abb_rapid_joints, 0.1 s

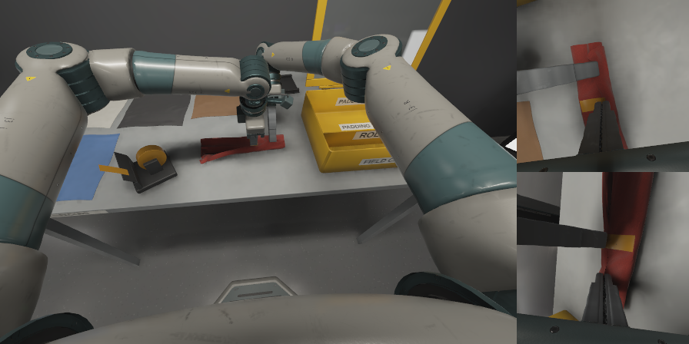R joints 91 8 -116 46 -48 105 -55, 621 -106 884, -64 0 -77, 77 -1 -64, 2. L joints 91 12 -97 100 -103 83 0, 605 -39 896, 23 0 -97, -97 0 -23, 1. Torso joints 671. Base. Head -6 54. Camera 129 -7 1385, 58 -6 -82, -10 -100 0
T_ROB_R: MoveAbsJ [90.9,7.9,-115.8,46.3,-48.4,105.1,-54.7], vmax, fine, tool0;
T_ROB_R: g_MoveTo 1.7;
T_ROB_L: MoveAbsJ [91.3,11.7,-97.1,99.7,-103.4,82.7,-0.3], vmax, fine, tool0;
T_ROB_L: g_MoveTo 0.9;
Set_torso [670.6];
Set_base [0.0,0.0,0.0];
Set_head [-5.7,54.4];

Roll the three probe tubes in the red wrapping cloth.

T_ROB_R: MoveAbsJ [90.9,7.8,-115.8,46.2,-48.4,105.1,-54.7], vmax, fine, tool0;
T_ROB_R: g_MoveTo 0.0;
T_ROB_L: MoveAbsJ [90.1,11.7,-96.7,98.4,-100.7,82.8,-1.9], vmax, fine, tool0;
T_ROB_L: g_MoveTo 0.0;
Set_base [0.1,0.0,0.0];
